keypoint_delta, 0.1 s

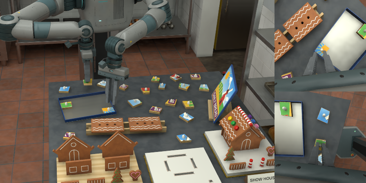R -216 988 1735, 1 100 0, -21 0 98, 11. L -87 987 1534, -6 99 -14, -90 1 43, 22. Base. Camera 1048, 2 52 85, 100 -3 0

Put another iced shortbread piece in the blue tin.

R502488477503500508492500494 L553497531502500507502501507
